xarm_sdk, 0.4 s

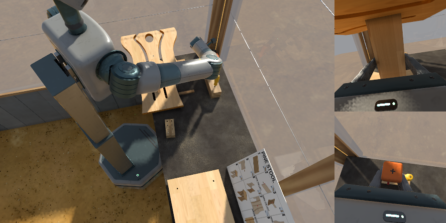R 766 -152 919, 49 -29 -82, -52 -86 -1, 42. L 419 81 883, 87 -49 1, -49 -87 -1, 100. Base. Camera -110 -730 2099, 29 39 -88, 75 -66 -5
right.set_servo_cartesian([765.6, -152.1, 918.9, -179.5, -34.8, -31.4])
right.set_gripper_position(278)
left.set_servo_cartesian([418.7, 80.7, 883.0, -55.9, -89.1, -153.7])
left.set_gripper_position(663)
base.move(0.0, 0.0, 0.0)

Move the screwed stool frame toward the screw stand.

right.set_servo_cartesian([767.2, -153.7, 898.7, -179.5, -34.8, -31.4])
right.set_gripper_position(210)
left.set_servo_cartesian([418.8, 81.0, 884.2, -71.2, -87.2, -138.4])
left.set_gripper_position(595)
